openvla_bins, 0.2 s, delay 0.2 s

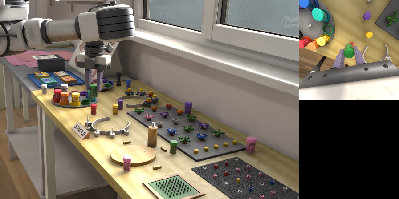R -203 -45 1365, -5 95 29, 95 14 -28, 29. Base. Camera 488, 5 -95 -31

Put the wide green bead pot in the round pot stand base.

116 128 151 128 128 128 56 128 128 128
